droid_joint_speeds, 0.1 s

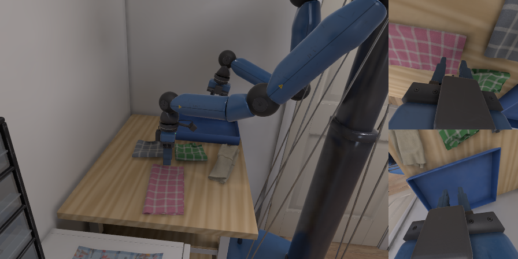R joints 13 -15 128 2 -103 -92, 362 -271 161, 18 0 -98, 97 -17 17, 24. L joints -26 28 56 -3 -84 25, 543 7 49, 1 6 -100, -1 -100 -6, 35. Torso joints 838. Base. Camera 480 828 583, -3 -90 -44, -100 0 6

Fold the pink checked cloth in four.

[0.00, 0.01, -0.01, 0.00, 0.00, 0.00, 0.75, -0.02, 0.05, -0.12, 0.00, 0.06, 0.02, 0.63, 0.000, 0.000, 0.000, 0.00]
